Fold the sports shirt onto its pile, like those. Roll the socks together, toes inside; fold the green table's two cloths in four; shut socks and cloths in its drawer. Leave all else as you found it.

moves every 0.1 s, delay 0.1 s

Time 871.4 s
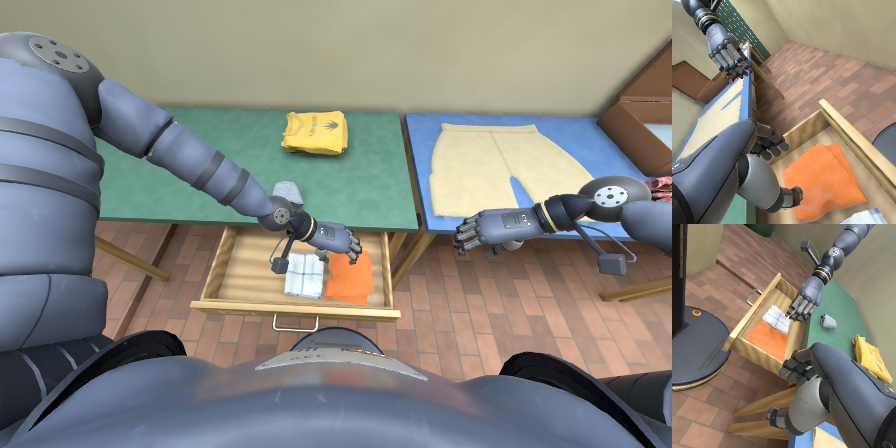C558 R581616304501600500401501514044t514518624i521576625m504576625r487577622l472579609e640549236 L503636308513599499401513505051t515487625i521420626m504420625r488420621l473418610e420532318 E503558

Lt500499500i500500499m501500500
Lt504499500i500495500m500499500
Lt529486498i501479498m500488502r500496501l499500500
L499500500t550462486i503457490m499467502r499483501l497492498
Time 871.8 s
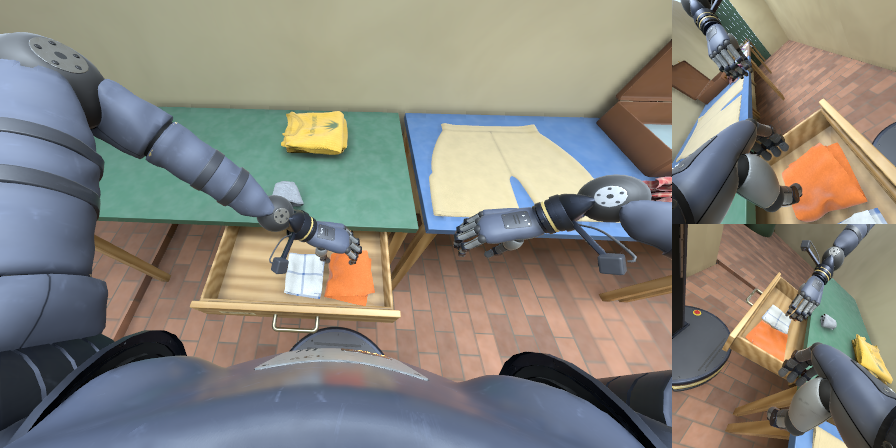C558 R581616304501600500401501514044t514518624i521576625m504576625r487577622l472579609e640549237 L503636308513599499401513505049t517484625i521419625m504421625r488420621l473418610e419532318 E503558

Lt550440469i505446477m500439487r497462495l492479492
Lt522432456i504456475m500439476r496446480l490469484
Lt494445461i502480485m501460477r496455477l491472482
Lt484469478i501492492l495482486
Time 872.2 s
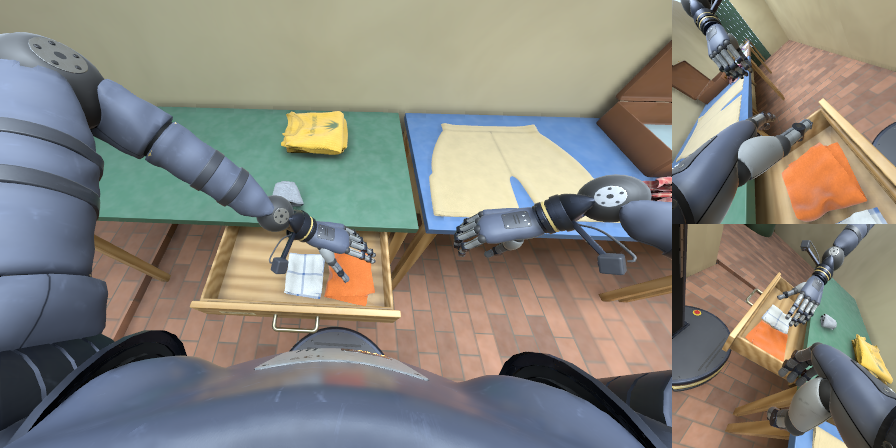C558 R581616304501600500401501514044t514518624i521576625m504576625r487577622l472579609e640549237 L503636308513599499401513505044t573418590i526362603m504356611r484373612l464393599e419532318 E503558

Lt489489493i499501501m500498497
Lt496506506i494522517m499521515r500507506l499499499
Lt493521512i491555529m499569519r502546521l501517511
Lt483535512i492580522m501599488r505589503l510560511
